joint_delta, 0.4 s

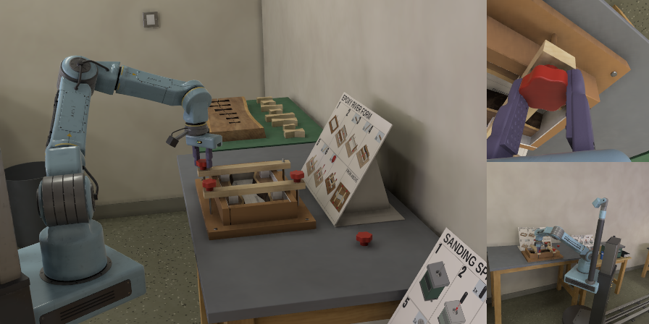R joints -59 56 -75 102 -98 -84 158, 550 133 113, 0 0 -100, -25 97 0, 33. Torso joints 500. Base. Camera -559 -1313 693, 63 71 -31, 74 -67 -5

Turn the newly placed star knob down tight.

R498500500503500502494518 B500500500
